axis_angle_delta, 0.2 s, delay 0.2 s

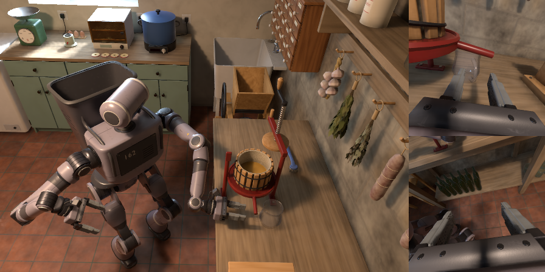R 320 -323 129, 46 59 -67, 73 -68 -10, 94. L 688 147 94, 77 63 -10, 63 -78 0, 46. Camera 1098 -531 1195, -52 54 -66, 70 71 3

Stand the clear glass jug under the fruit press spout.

right position: 0.0 0.0 0.0
left position: 0.5 0.8 -0.2; rotation: 0.51 -0.05 0.86 0.6; gripper: 5.6
